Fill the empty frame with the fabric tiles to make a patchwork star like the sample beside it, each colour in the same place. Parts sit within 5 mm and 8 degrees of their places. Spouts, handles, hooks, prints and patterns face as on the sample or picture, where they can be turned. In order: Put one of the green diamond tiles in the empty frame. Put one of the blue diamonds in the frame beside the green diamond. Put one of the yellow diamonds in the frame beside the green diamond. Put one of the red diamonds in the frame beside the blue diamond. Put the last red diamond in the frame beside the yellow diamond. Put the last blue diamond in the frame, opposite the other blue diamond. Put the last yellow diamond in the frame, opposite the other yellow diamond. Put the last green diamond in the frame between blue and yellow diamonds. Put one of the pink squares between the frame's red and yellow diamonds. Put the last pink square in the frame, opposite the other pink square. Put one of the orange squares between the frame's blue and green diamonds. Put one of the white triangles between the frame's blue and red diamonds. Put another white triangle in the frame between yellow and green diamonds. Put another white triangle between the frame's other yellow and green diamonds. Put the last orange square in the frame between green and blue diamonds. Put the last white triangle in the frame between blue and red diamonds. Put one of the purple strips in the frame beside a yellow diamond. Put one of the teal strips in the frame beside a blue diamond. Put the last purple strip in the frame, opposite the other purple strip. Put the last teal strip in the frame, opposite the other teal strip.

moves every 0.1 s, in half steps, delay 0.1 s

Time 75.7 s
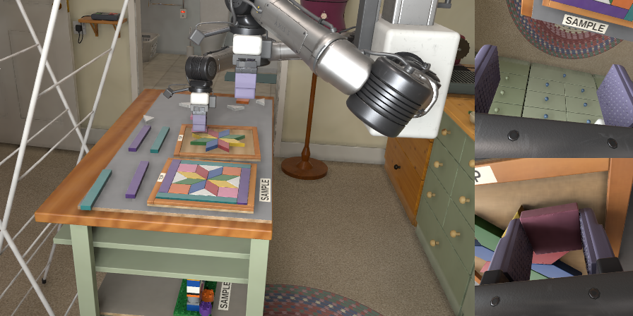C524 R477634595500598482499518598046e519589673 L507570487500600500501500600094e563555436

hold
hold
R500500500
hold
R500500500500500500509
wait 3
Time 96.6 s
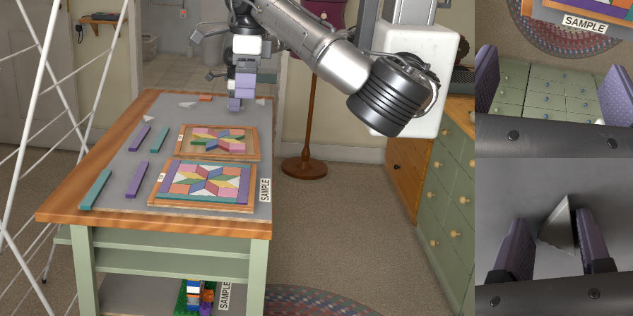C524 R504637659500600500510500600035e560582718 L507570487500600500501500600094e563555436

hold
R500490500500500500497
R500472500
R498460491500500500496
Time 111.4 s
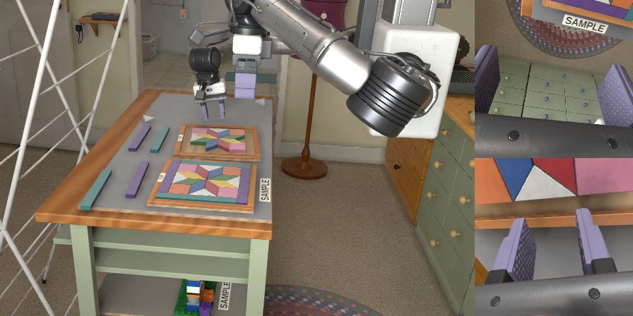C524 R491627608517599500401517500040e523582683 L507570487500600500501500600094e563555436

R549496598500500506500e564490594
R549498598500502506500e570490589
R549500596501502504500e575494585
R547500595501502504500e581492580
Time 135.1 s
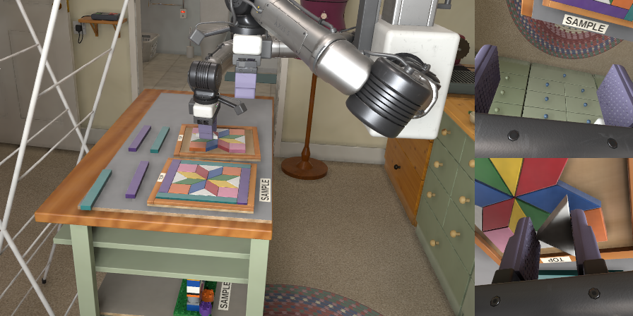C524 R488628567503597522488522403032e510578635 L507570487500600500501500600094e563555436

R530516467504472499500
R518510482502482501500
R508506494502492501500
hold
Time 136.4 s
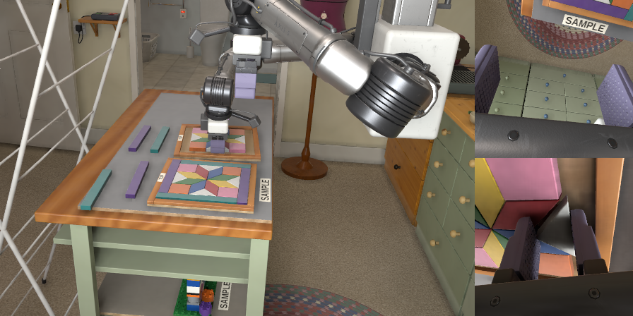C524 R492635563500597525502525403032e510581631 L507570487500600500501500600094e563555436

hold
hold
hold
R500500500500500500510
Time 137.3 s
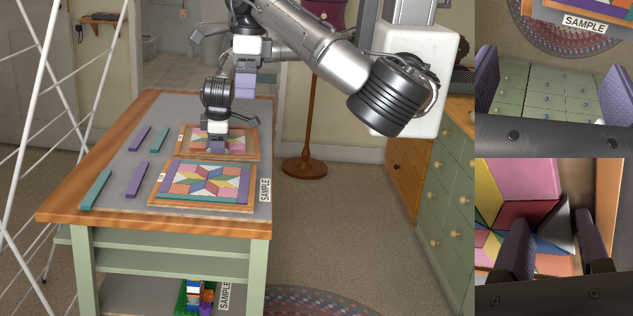C524 R492635563500597525502525403040e510581631 L507570487500600500501500600094e563555436

R499500502
R500500508
R500498515
R500482508
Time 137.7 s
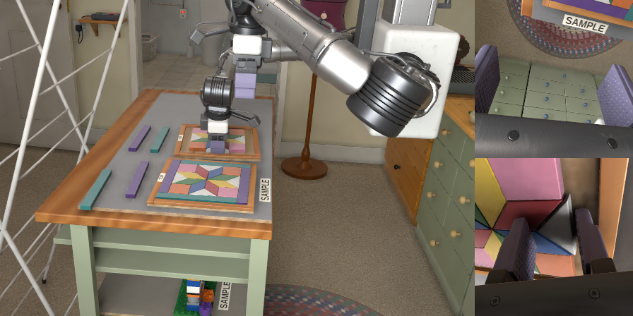C524 R492635564500597525502525403040e510581632 L507569486500600500501500600094e563555436

R501464498
R500456494
R499462496
R500478500
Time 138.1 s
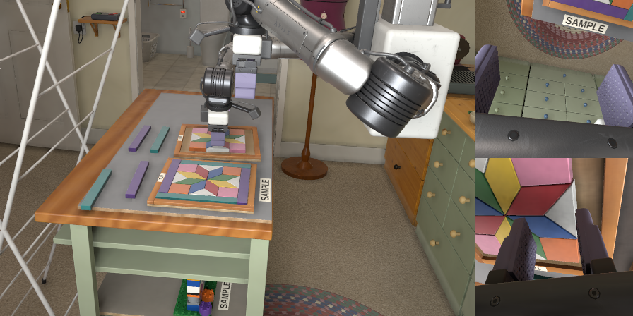C524 R492627564500597525502525403040e510577632 L507569486500600500501500600094e563555436

R502492501
hold
hold
hold
B501505501
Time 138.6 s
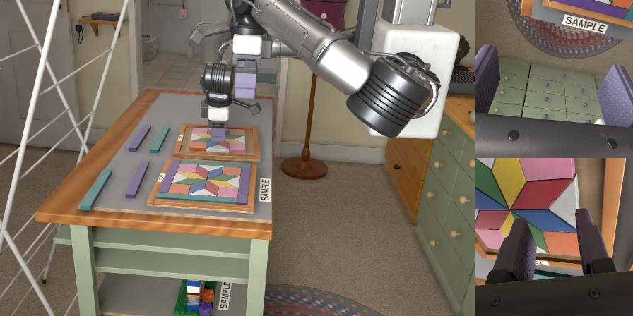C524 R492626564500597525502525403040e510577632 L507570487500600500501500600094e563555436

B501514504
B501525507
B502536509
B503545511
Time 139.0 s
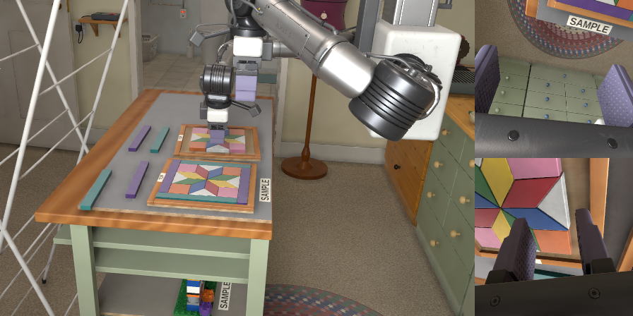C524 R492626556499597525503525403040e509577622 L508570479500600500500500600094e565555426

B504553513
B505559515
B506564517
B507568518
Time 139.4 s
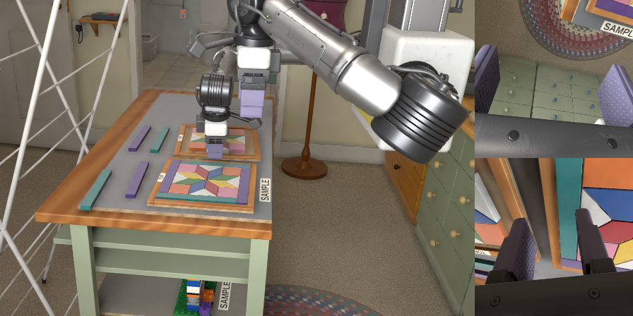C524 R491626529498597525507525403040e505577593 L510570452500600500496500600094e569555400

B508571518
B509571518
B510571518
B510567517
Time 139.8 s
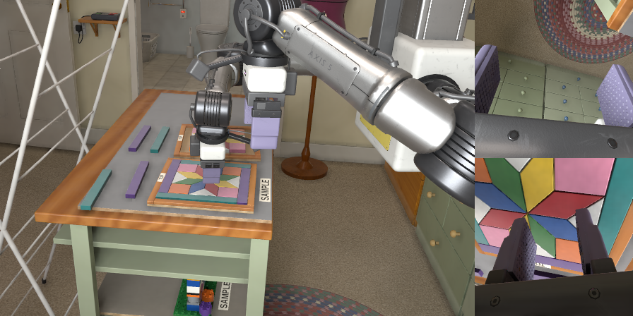C524 R490626493497597525512525404040e500577558 L513569417500600500491500600094e575555369

B510563516
B511557515
B510551514
B508543511
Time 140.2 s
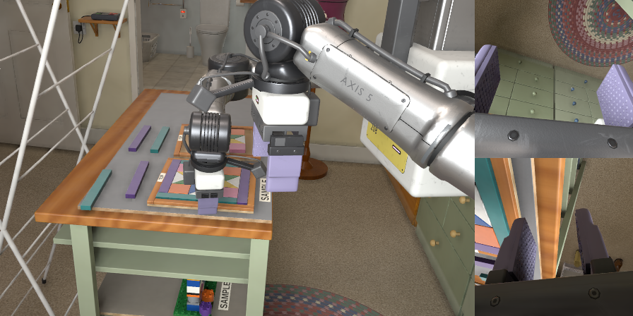C524 R490626461496597525516525405040e497577529 L516569387500600500486500599094e579555343

B507533509
B506523506
B503513504
hold
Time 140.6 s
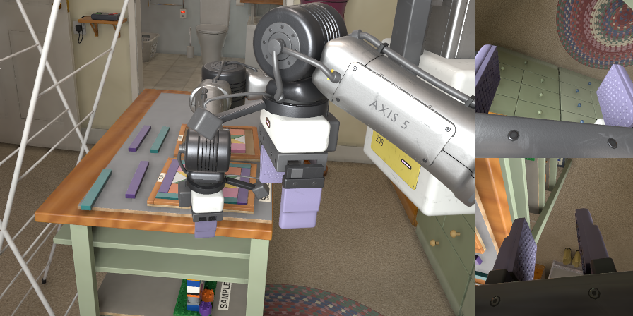C524 R490626445495597525518525405040e495577515 L518569372500600500484500599094e582555331

hold
hold
hold
hold
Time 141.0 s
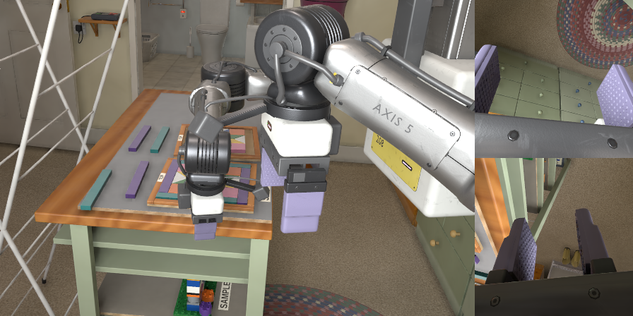C524 R490626446495597525519525405040e495577516 L518570372500600500484500599094e582555331

R501500498
hold
hold
hold
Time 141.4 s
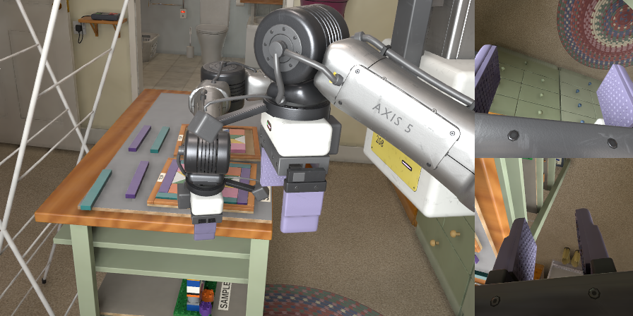C524 R490626445495597525519525405040e495577515 L518570372500600500484500599094e582555331

hold
R495500511498508499492
R486502525498518499500
R473502542496530499500
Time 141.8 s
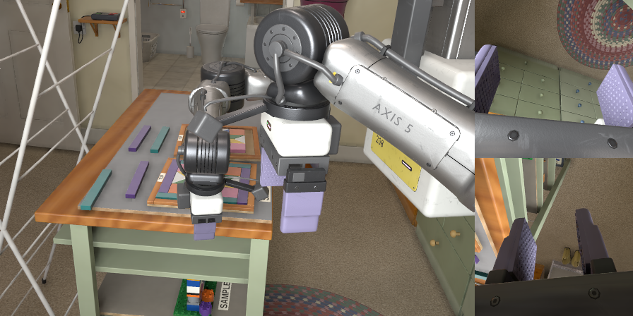C524 R489626446496597524515524404039e495577518 L518569371500600500484500599094e582555331

R465504556496536501500
R459504567494540500500
R456504573494540500500
R453502574494542500500
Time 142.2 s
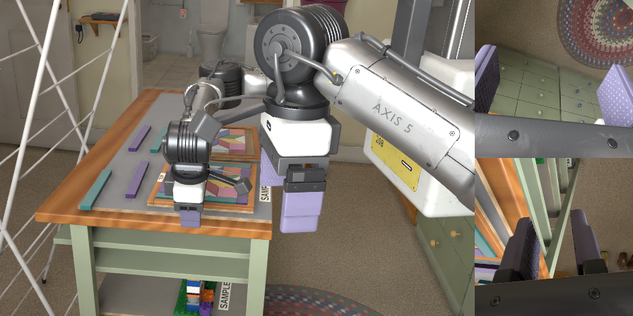C524 R482627458502598521490521403032e493579532 L518570371500600500484500599094e582555331

R456504573496542501500
R456504571495540503500e503500568
R456504571495540503500e506498566
R457502569495540503500e507502560
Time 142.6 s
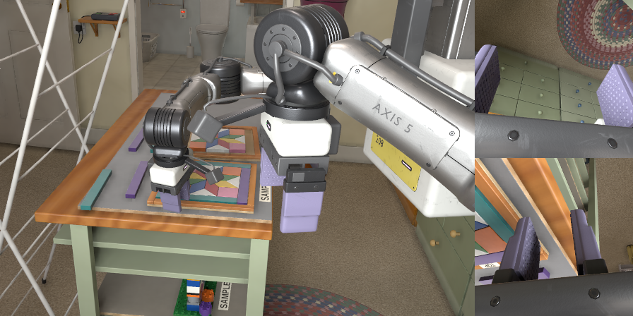C524 R472627473506599515462516409032e494580546 L518569371500600500484500599094e582555331

R458504567495540503500e510504559
R459504563495540503500
R459504563495542503500
R461504562496542505500
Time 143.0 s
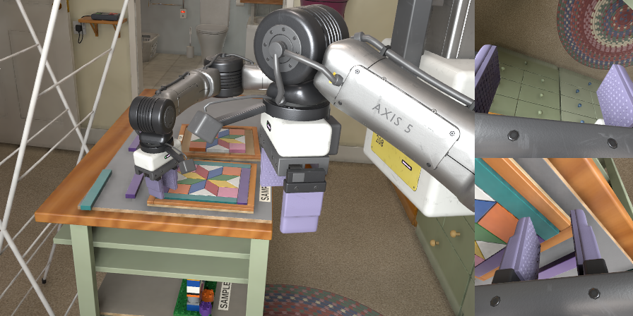C524 R464628487509599509437513423032e496581557 L518570372500600500484500599094e582555331

R461504562496540505500
R462504558496540505500
R463504556496542505500
R466504553498540506500
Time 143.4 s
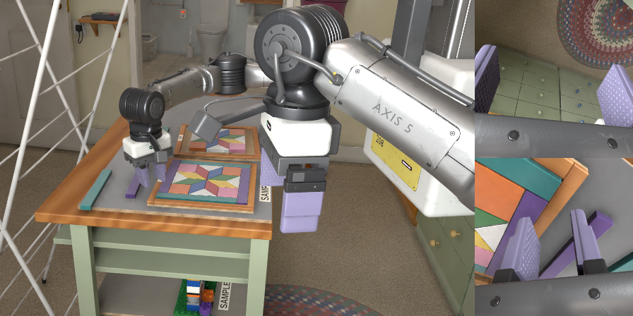C524 R456629499507600504417508445032e499582566 L518570372500600500484500599094e582555331

R466504551498540506500
R469504547498540506500e509496526
R473504544498540506500e508492523
R477502535498540506500e507498519
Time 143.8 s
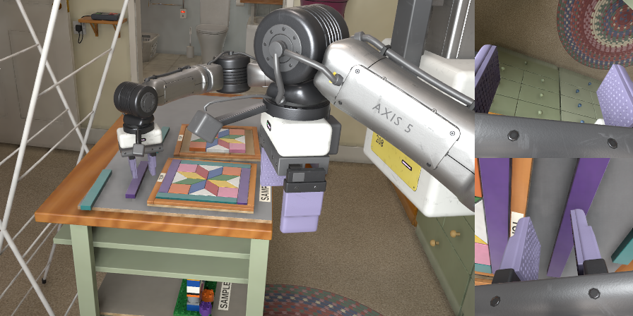C524 R449630510504600501404504472032e501581572 L518569372500600500484500599094e582555331

R481502528498540506500e508502517
R487502517499534504500
R493502508501524504500
R497502503501512502500
